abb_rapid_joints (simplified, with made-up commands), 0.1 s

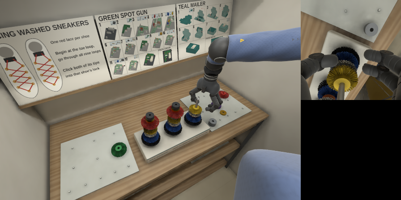R joints 136 20 -121 110 -65 38 -61, 674 -42 956, -3 -1 -100, -56 -83 3, 46, tips 0 -35 159, 15 33 160, -15 33 160. Torso joints 448. Base. Camera 65 141 1542, 72 13 -68, 15 -99 -2
MoveAbsJ [135.8,20.4,-120.8,109.5,-65.1,37.5,-60.6], v10, fine, tool0;
g_MoveTo 45.9;
Set_thumb [0.0,-35.2,158.9];
Set_index [15.2,33.1,160.4];
Set_middle [-15.2,33.4,159.9];
Set_torso [447.9];
Set_base [0.0,0.0,0.0];

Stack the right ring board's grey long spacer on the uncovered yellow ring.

MoveAbsJ [134.0,23.2,-122.9,112.6,-63.2,32.4,-57.6], v300, fine, tool0;
g_MoveTo 46.4;
Set_thumb [0.0,-35.7,159.7];
Set_index [15.2,33.2,160.3];
Set_middle [-15.2,34.2,160.7];
